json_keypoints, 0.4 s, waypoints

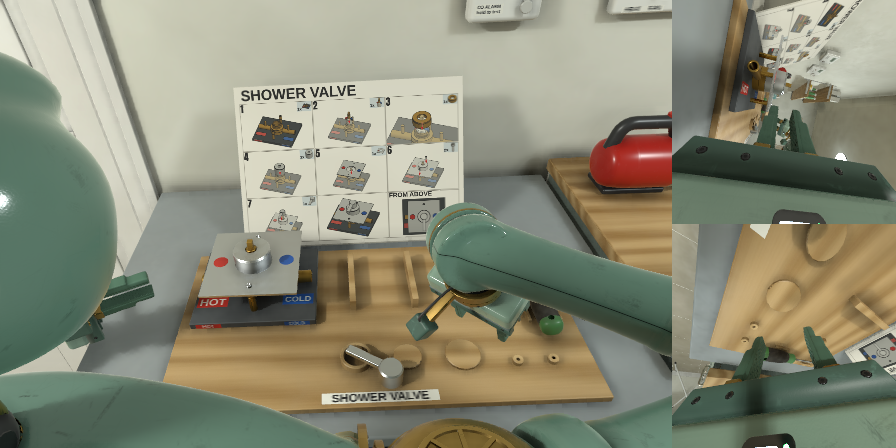R 413 -362 82, 29 -28 -91, 69 72 0, 54. L 484 128 102, 42 -91 0, 0 0 100, 18. Base. Camera -15 -179 599, 78 2 -62, -1 -100 -5
{"right": {"points": [377.8, -328.9, 191.7, 387.5, -388.8, 81.8, 438.7, -335.6, 82.1]}, "left": {"points": [433.6, 236.6, 102.5, 484.4, 127.8, 121.1, 484.3, 127.9, 83.4]}, "base": [0.0, 0.0, 0.000]}

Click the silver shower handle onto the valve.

{"right": {"points": [383.3, -265.3, 199.4, 355.1, -296.1, 81.1, 424.7, -271.7, 81.1]}, "left": {"points": [433.6, 236.8, 102.8, 484.4, 128.0, 121.2, 484.3, 128.1, 83.5]}, "base": [0.0, 0.1, 0.000]}
